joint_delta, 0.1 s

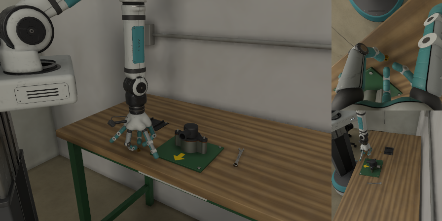R joints -18 51 131 0 -2 -17, 372 105 17, 0 0 -100, 81 58 0, 27, tips 0 -21 133, 111 -36 131, 13 18 133, -13 17 133, -113 -37 129. Torso joints 866. Base. Camera 159 -820 546, 31 88 -37, 94 -34 -1

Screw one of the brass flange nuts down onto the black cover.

R501509495505496494499t500499499i502499498m500499499r501499499l500500500
